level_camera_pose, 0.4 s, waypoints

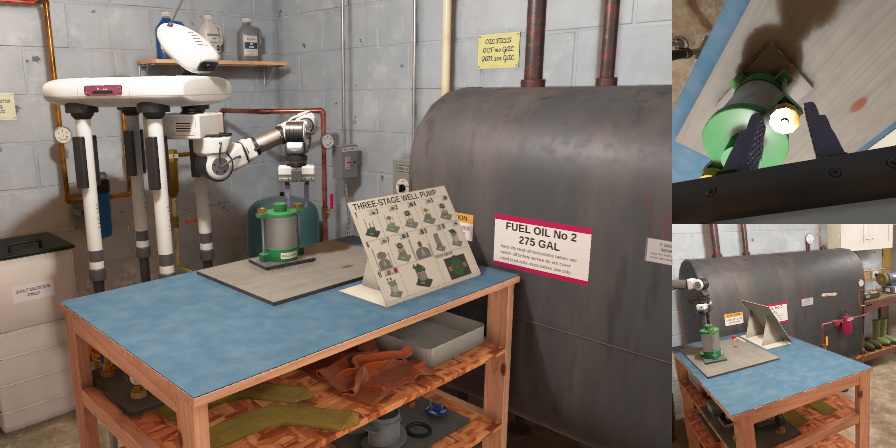R -126 349 1900, 0 100 0, 100 0 5, 42. Base. Camera 542, 0 21 98, 100 1 0
R468587725500600500600500505042 B500500500

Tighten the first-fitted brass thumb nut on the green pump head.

R469587725500600500600500496019
